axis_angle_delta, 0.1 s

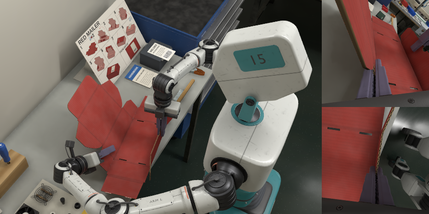R 369 -44 98, -8 9 -99, -98 -18 6, 2. L 511 109 72, -19 -87 -45, -71 -20 67, 3. Base. Camera -9 868 1477, 25 -58 -78, -89 -46 6

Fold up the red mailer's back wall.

right position: 0.6 0.3 -1.0; rotation: -0.52 -0.48 -0.71 2.1; gripper: 0.0
left position: 0.7 -0.1 -0.8; rotation: 0.03 -0.98 -0.20 10.1; gripper: 0.0
base: 0.0 0.0 0.0
